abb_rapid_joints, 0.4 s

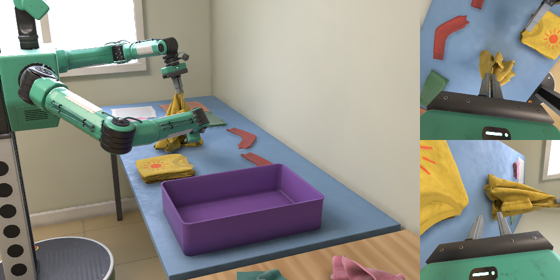R joints 63 53 -72 87 127 -61 -164, 626 -205 126, -1 82 -57, 0 57 82, 32. L joints 90 21 -80 86 85 -86 -4, 661 9 264, 17 -20 -97, -93 -36 -9, 4. Torso joints 636. Base. Camera 166 -1900 740, 30 89 -34, 95 -32 -2
T_ROB_R: MoveAbsJ [62.6,52.7,-71.6,87.1,126.7,-61.0,-164.4], vmax, fine, tool0;
T_ROB_R: g_MoveTo 32.4;
T_ROB_L: MoveAbsJ [90.2,20.9,-79.7,86.5,85.1,-85.6,-4.1], vmax, fine, tool0;
T_ROB_L: g_MoveTo 4.0;
Set_torso [636.3];
Set_base [0.0,0.0,0.0];

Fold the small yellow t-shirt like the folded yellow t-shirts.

T_ROB_R: MoveAbsJ [61.5,52.5,-67.3,84.1,131.8,-64.3,-167.4], vmax, fine, tool0;
T_ROB_L: MoveAbsJ [94.9,24.1,-77.6,88.9,86.2,-86.3,-6.2], vmax, fine, tool0;
T_ROB_L: g_MoveTo 1.0;
Set_torso [637.1];
Set_base [0.1,0.0,0.0];
